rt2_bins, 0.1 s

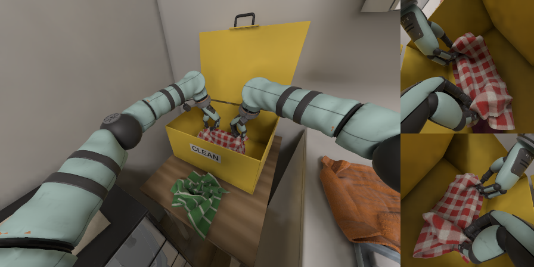R 658 45 119, -10 -30 -95, 57 77 -30, 2, tips 13 37 101, 18 51 105, 3 52 104. L 698 189 117, 5 31 -95, -11 95 30, 2, tips 11 -34 103, 17 -48 105, 4 -49 105. Base. Head 20 22. Camera 243 33 473, 72 32 -62, 33 -94 -10

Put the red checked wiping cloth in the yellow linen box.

0 128 128 121 128 129 128 255 128 128 128 128 128 128 128 128 128 129 128 121 129 129 128 255 128 128 128 128 128 128 128 128 128 128 128 128 128 128
